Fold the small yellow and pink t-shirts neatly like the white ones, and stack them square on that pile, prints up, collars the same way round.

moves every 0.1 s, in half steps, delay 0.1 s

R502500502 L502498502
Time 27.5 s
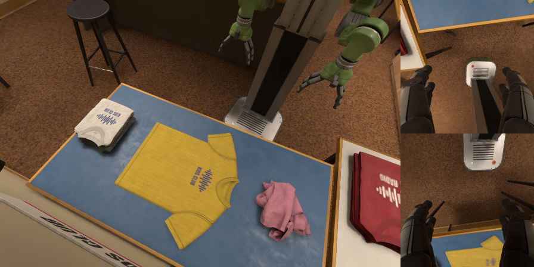C558 R558650455500600500584500446126t518426647i518574647m482574647r482426647e595611518 L634642387500600500416500554126t518574647i518426647m482426647r482574647e669607449

B502499500
B508496501
B515492503
L495502497 B523488505
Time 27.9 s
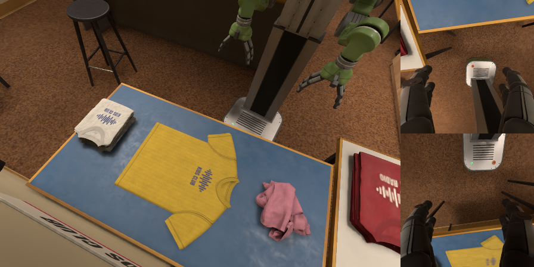C558 R557649454500600500584500446126t518426647i518574647m482574647r482426647e594611517 L633642386500600500416500554126t518574647i518426647m482426647r482574647e668607449

B531484506
B538481506
B544478507
R496500497 B549476509
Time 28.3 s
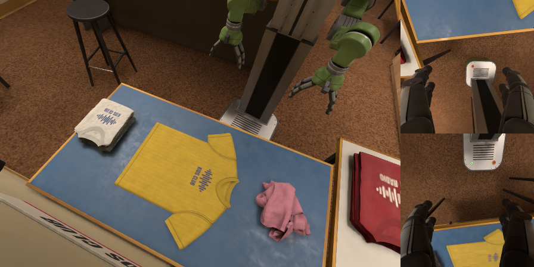C558 R544650444500600500585500448126t518426647i518574647m482574647r482426647e582611509 L621642378500600500415500552126t518574647i518426647m482426647r482574647e657607442

B554473510
B557472510
B559470510
B561469511
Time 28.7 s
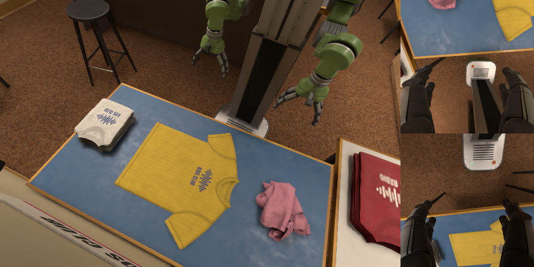C558 R524649428500600500587500450126t518426647i518574647m482574647r482426647e560611495 L602642364500600500413500550126t518574647i518426647m482426647r482574647e637607429

B562469511
B562470511
B560470511
B558471511
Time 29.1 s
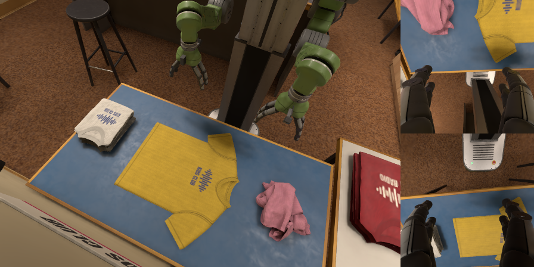C558 R500650408500600500588500453126t518426647i518574647m482574647r482426647e535611477 L581643347500600500412500547126t518574647i518426647m482426647r482574647e615607414

B554473510
L503498505 B550475509
B545477508
B539480507
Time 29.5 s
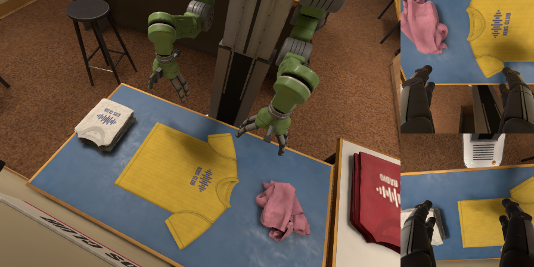C558 R481650391500600500590500456126t518426647i518574647m482574647r482426647e514611460 L564643332500600500410500544126t518574647i518426647m482426647r482574647e595607400

B532484505
B525487504
B517491503
B510495502
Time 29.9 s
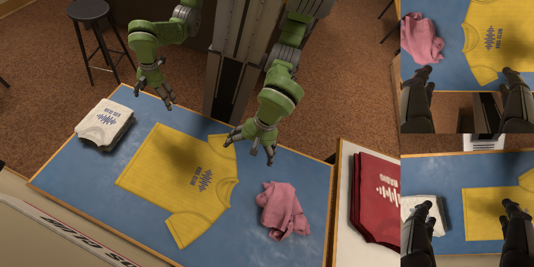C558 R470650381500600500590500457126t518426647i518574647m482574647r482426647e501611450 L554643323500600500410500543126t518574647i518426647m482426647r482574647e583607391

hold
hold
hold
hold
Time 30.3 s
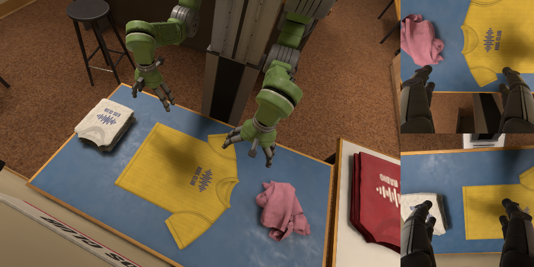C558 R470649380500600500590500457126t518426647i518574647m482574647r482426647e498611448 L553642323500600500410500543126t518574647i518426647m482426647r482574647e581607389

hold
hold
hold
hold
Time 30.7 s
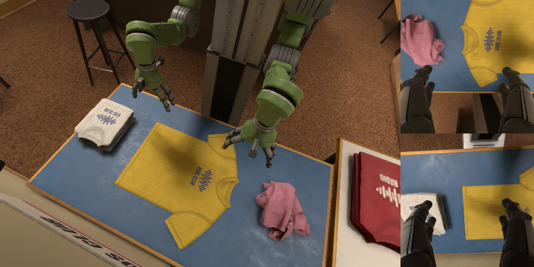C558 R470650380500600500590500457126t518426647i518574647m482574647r482426647e498611448 L553643322500600500410500543126t518574647i518426647m482426647r482574647e581607389

hold
hold
R502506502e500508500 L502506502e500508500
R500522502e500524500 L500522502e500524500
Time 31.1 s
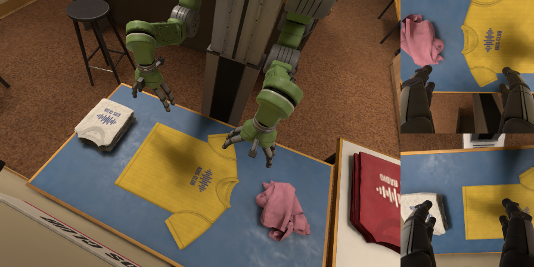C558 R470650380500600500590500457126t518426647i518574647m482574647r482426647e498611448 L553643323500600500410500543126t518574647i518426647m482426647r482574647e581607389

R500540500e500538500 L500538500e500538500
R500550500e500548500 L500550500e500548500
R502556502e500554500 L500556502e500554500
R502552502e500552500 L502552502e500552500
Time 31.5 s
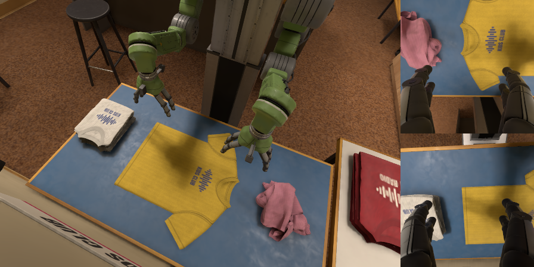C558 R470659380500600500590500457126t518426647i518574647m482574647r482426647e498618448 L553652322500600500410500543126t518574647i518426647m482426647r482574647e581615389

R502546502e500546500 L502544502e500548500
R502540502e500542500 L502538502e500542500
R500530502e498534498 L502530500e498534498
R500514502e498520498 L500514500e498518498
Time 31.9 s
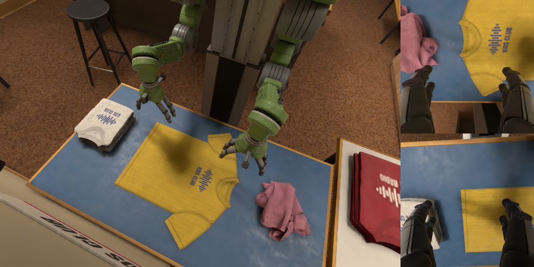C558 R470669380500600500590500457126t518426647i518574647m482574647r482426647e498628448 L553661323500600500410500543126t518574647i518426647m482426647r482574647e581625389

Re500504500 Le500504500
Re500500500 Le500500500
hold
L502500502
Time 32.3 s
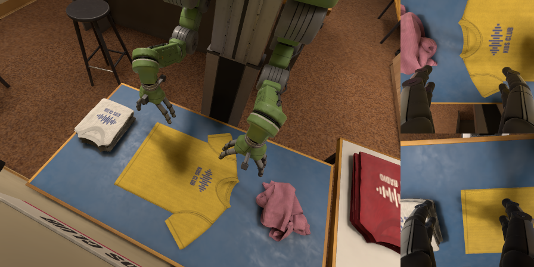C558 R470670380500600500590500457126t518426647i518574647m482574647r482426647e498631448 L553662322500600500410500543126t518574647i518426647m482426647r482574647e581627389

Rt500501500i500499500m500499500r500501500 Lt500499500i500502500m500502500r500498500
R499500496500494500500t500504501i500494502m500494502r500506502 L498500498500494500500t500496501i500506502m500506502r500494502
R495500487500488500500t500501500i500499500m500499500r500501500 L493500492500488500500t500498500i500501500m500501500r500499500
R490500478500480500500t500502501i500496501m500496501r500504501e489506475 L489500485500480500500t500498501i500504501m500504501r500496501
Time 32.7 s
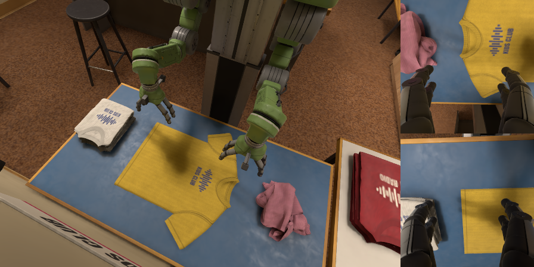C558 R470670380500600500592500460126t518428647i518571648m482571648r482429648e498631447 L553662322500600500408500540126t518572647i518429647m482429647r482571647e580628388

R488500471500474500500t500510503i500485504m500485504r500515504e486508468 L486502479500474500500t500491503i500514504m500514504r500486504
R487500467500470500500t500503499i500498499m500498499r500502499 L485504476500470500500t500497499i500502499m500502499r500498499
R487500465498470500500t500501498i500500498m500500498r500500498 L485504476500470500500i500500498m500500498r500500498
R487502467498470500500t500499498i500504497m500504497r500496497 L486504479498470500500t500501498i500497497m500497497r500503497
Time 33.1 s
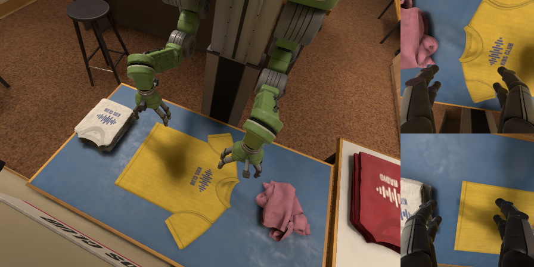C558 R467670373500600501598500478113t518434648i518563649m482563649r482437649e495631441 L550663317500600501402500522114t518566648i518436649m482436649r482564649e578628384

R486502468500470502500t500503499i500499498m500499498r500501498 L486504479498470502500t500497500i500501499m500501499r500499499
R486502468500470502500t500505500i500497499m500497499r500503499 L486506479500470502500t500495500i500504500m500504500r500496500
R487504467498470500500t500506500i500496500m500496500r500504500 L486508479500470500500t500494500i500504500m500504500r500496500e490502478
R485506466498470500500i500495500m500495500r500505500 L486510479498470500500i500504500m500504500r500496500e490502480
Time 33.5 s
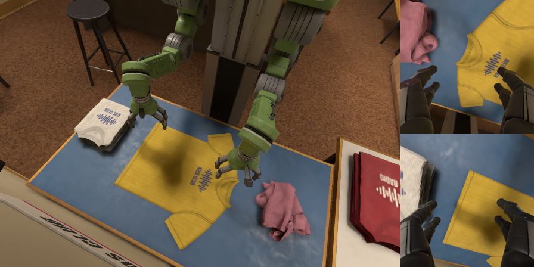C558 R464671365500600501600500501110t518437647i518563646m482563646r482437646e493630434 L547665312500600501400500499111t518563647i518437647m482437647r482563647e576630378

R485506466498470502500i500495500m500495500r500505500 L486512479498470500500i500504500m500504500r500496500e489502483
R485506466500470502500t500502500i500495500m500495500r500505500 L486512479500470502500t500498500i500504500m500504500r500496500
R487504467500470500500t500504500i500495500m500495500r500505500 L486510479500470502500t500496500i500504500m500504500r500496500
R487506467498470500500t500505500i500495500m500495500r500505500 L486512479500470500500t500492500i500504500m500504500r500496500e490504480
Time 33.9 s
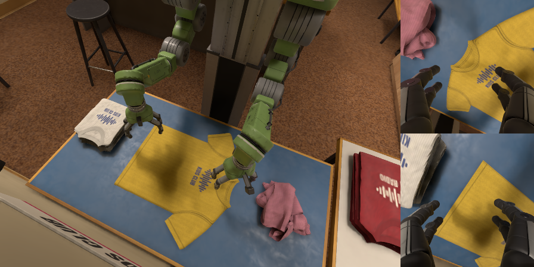C558 R460672358500600501597500523101t518441647i518558646m482558646r482442646e490630427 L543667307500600500403500477102t518559647i518441647m482441647r482559647e574630374

R485508466498470500500t500504500i500495500m500495500r500505500 L486514479498470500500t500496500i500504500m500504500r500496500e489498483
R485508466500470502500t500507500i500495500m500495500r500505500 L486514479498470500500t500493500i500504500m500504500r500496500e491500484
R485508464498470502500t500504500i500494500m500494500r500506500 L486516481498470500500t500498500i500504500m500504500r500496500e489502483
R487510465498470500500t500507500i500494500m500494500r500506500 L486516481500470500500t500493500i500505500m500505500r500495500
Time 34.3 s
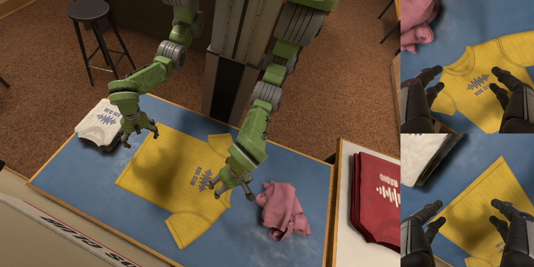C558 R457674350500600501590500544088t518448647i518552646m482552646r482448646e487629420 L540671302500600500410501456090t518552647i518446647m482446647r482554647e571630370

R485510466500470500500t500503500i500494500m500494500r500506500 L486516479500470502500t500493500i500506500m500506500r500494500
R485510466500472502500t500507500i500495500m500494500r500506500 L486518479498470502500t500493500
R485510464498470502500t500502500i500490500m500490500r500510500 L486518479498470500500t500494500i500505500m500505500r500495500
R485512464498470500500t500498500i500498500m500498500r500502500 L486520481500470500500i500505500m500505500r500495500
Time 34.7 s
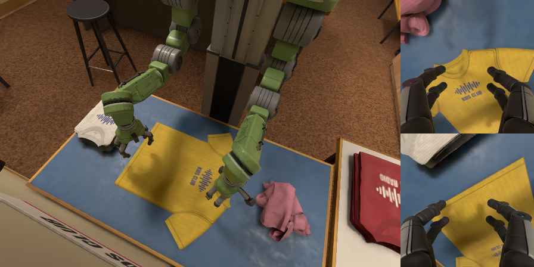C558 R454677342500600501578500563075t518454647i518545646m482545646r482455646e484629412 L537675297500600500422500437076t518544647i518452647m482452647r482548647e569632365

R485514466498470500500t500502500i500495500m500495500r500505500 L486520479500470502500t500495500i500505500m500505500r500495500
R485522466498470500500 L488528479498470502500i500505500m500505500r500495500
R485530464498468502500t500507500i500495500m500495500r500505500 L488534481498468500500t500496500i500505500m500505500r500495500
R485538464500468502500i500496500 L485542483500468500500t500497500i500505500m500505500r500495500
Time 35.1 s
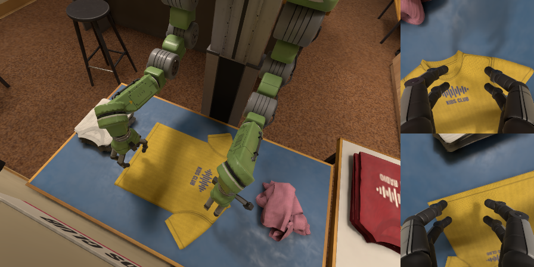C558 R450681334500600500562499579068t518456647i518540646m482539646r482461646e480628405 L534680293500600500438500421065t518539647i518457647m482457647r482543647e567635361

R485540464500470500500t500505500i500496500m500496500r500504500 L486544481500468502500t500496500i500505500m500505500r500495500
R488536471498474500500t500505500 L489538483498474502500i500505500m500505500r500495500
R490526480498480502500t500505500 L492526488498482500500t500497499i500505499m500505499r500495499
R496514491498490502500t500504499i500494499m500494499r500506499 L496514497500490500500t500491498i500512498m500512498r500488498
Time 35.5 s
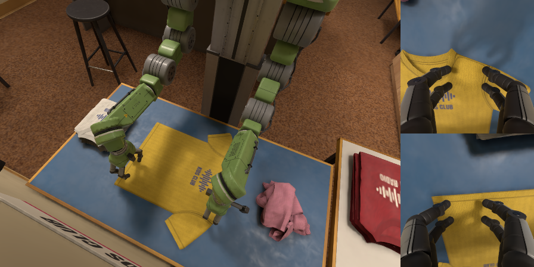C558 R447689327500600501544499590057t518462647i518536646m482535646r482465646e477628398 L531689288500600500456500410056t518535647i518463647m482463647r482537647e565638357

Rt500502500i500499500m500499500r500501500 L500504502t500501500i500501500m500501500r500499500
Rm500501500r500499500 Lt500503501
hold
hold
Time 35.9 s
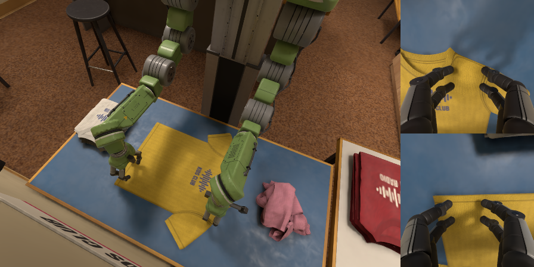C558 R447690326500600500541500591053t518465647i518534646m482534646r482466646e477629397 L530690288500600500459500409052t518534647i518466646m482466646r482534646e564639357

hold
R500504500 L500504502
R500508500 L499508504498500500500
R502510502 L499510504
R502510502 L497510504
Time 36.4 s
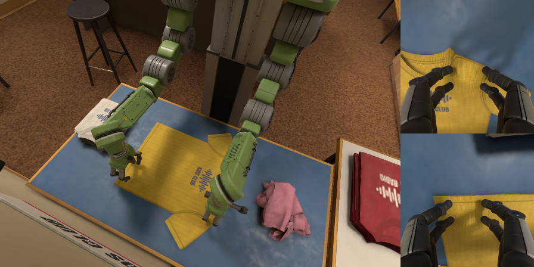C558 R447691325500600500541500591053t518465647i518534646m482535646r482465646e477629397 L530691288500600500459500409054t518535647i518465646m482465646r482535646e564639357

R502510502 L498510502
R500510502 L498508502
L500506502
R502500502500500498500
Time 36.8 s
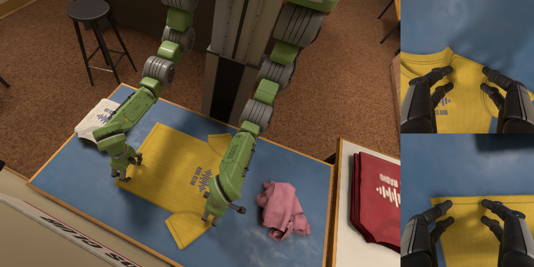C558 R447694326500600500541500591053t518465647i518534646m482535646r482465646e477630397 L530694288500600500459500409054t518535647i518465646m482465646r482535646e564640357

R502498502
hold
hold
hold
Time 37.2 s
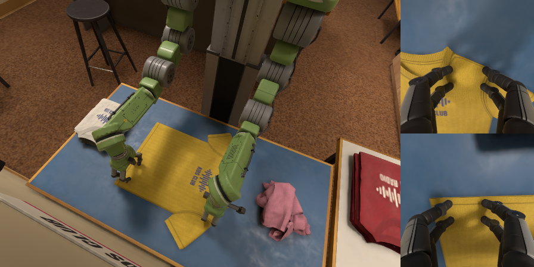C558 R447694326501600500541499591053t518465647i518534646m482535646r482465646e477630397 L530694288500600500459500409054t518535647i518465646m482465646r482535646e564640357

R502498502 L501496504
R501498504
hold
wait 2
L502500502
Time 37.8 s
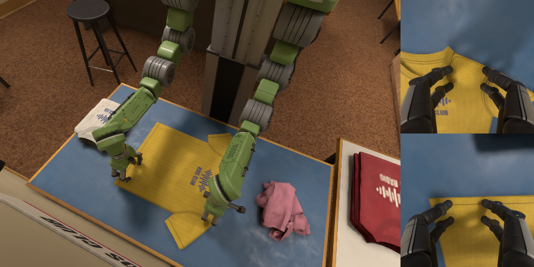C558 R447694326501600500541500591053t518465647i518534646m482535646r482465646e477630397 L530694288500600500459500409054t518535647i518465646m482465646r482535646e564640358

R502500502 L502504502
R502502502 L502506502
R502502502 L502504500
L500504500
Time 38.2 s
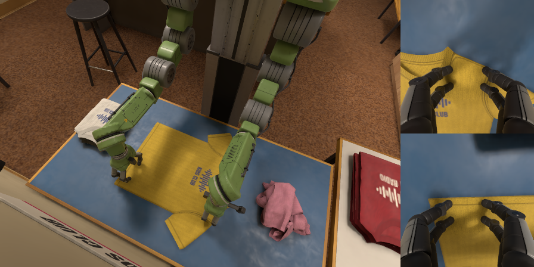C558 R447694326501600500541499591053t518465647i518534646m482535646r482465646e477630397 L530695289500600500459500409054t518535647i518465646m482465646r482535646e564641358

R502502502 L500504502
L502504502
hold
R500500500
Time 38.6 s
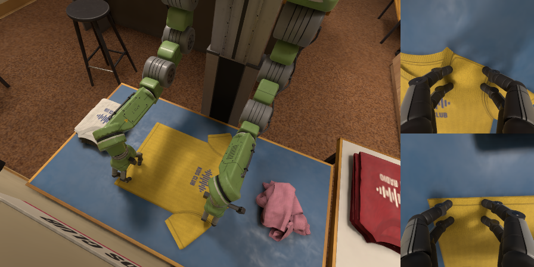C558 R447695326501600500541500591053t518465647i518534646m482535646r482465646e477631397 L530695288500600500459500409054t518535647i518465646m482465646r482535646e564641357

R500502500
hold
Lm500501500
Ri500501500
hold
Li500501501m500501501
Rt500502500i500497500m500497500r500503500 Lt500497499i500503500m500503500r500497500
R502502502t500507499i500490499m500490499r500510499 Lt500492498i500510498m500510498r500490498
Rt500512498i500484497m500484497r500516497 L502506502t500488497i500517496m500517496r500483496
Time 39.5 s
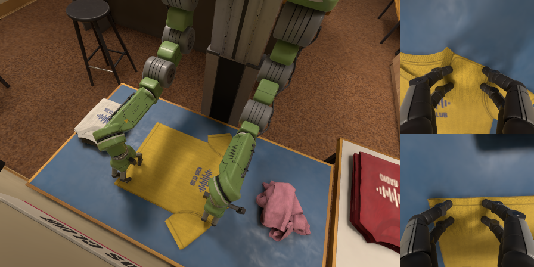C558 R447695326501600500541500591053t518466647i518534646m482535646r482465646e477631397 L530695288500600500459500409053t518535647i518465647m482465647r482535646e564641357

Rt500511498i500485497m500485497r500515497 Lt500489498i500515497m500515497r500485497
R500502500i500491499m500492499r500508499 Li500508499m500508499r500492499
Rt500503500i500497501 Lt500498501i500502501m500502501r500498501
Rm500501502r500499502 L502502502i500499502m500499502r500501502
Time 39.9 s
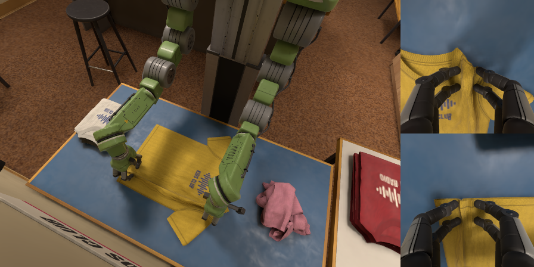C558 R447696326500600500541500591026t518478645i518519644m482519644r482481644e477631397 L530696288500600500459500409025t518522644i518481643m482480643r482519643e564641357

R501500504t500500501i500501501 Li500498502r500502502
R502502502i500502501m500502501r500498501 L502504502t500500501m500498501
Rt500500501 Li500497501m500498501
Rt500499501i500503501m500502501r500498501 Lt500501501m500497501r500503501
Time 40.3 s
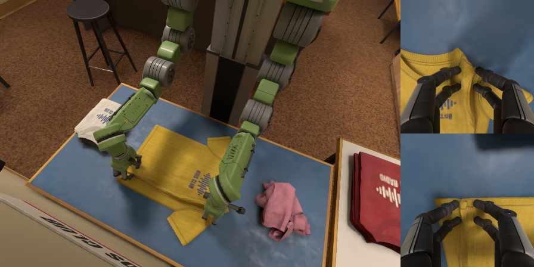C558 R447696326500600500541500591025t518479645i518519645m482520645r482480645e477631397 L530696288500600499459499409025t518522645i518481645m482480645r482520645e564641357

Rt500495501i500506501m500505501r500495501 Lt500505501i500493502m500494502r500506502
Rt500491501i500510501m500509501r500491501 Lt500508501i500490502m500490502r500510502
Rt500491501i500510501m500510501r500490501 Lt500509501i500489502m500490502r500510502
Rt500492501i500509501m500509501r500491501 L501506504t500507500i500490501m500490501r500510501
Ri500507501m500507501r500493501 L501506504t500503500i500491501m500491501r500508500
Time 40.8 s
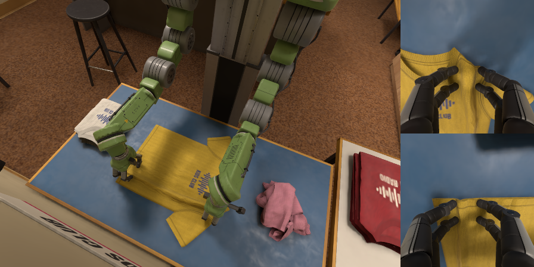C558 R447695326500600500541500591038t518472646i518527646m482527646r482473646e477631397 L530696288500600499459499409037t518528647i518475646m482474646r482526646e564641357

Rt500496500i500506500m500506500r500494500 Li500492501m500492501r500507500
Rt500497500i500505500 Lr500506500
R502502502t500503500i500497500m500497500r500503500 Lt500498500i500502500m500502500r500498500
Rt500510498i500486498m500486498r500513498 Lt500492498i500513498m500513498r500486498
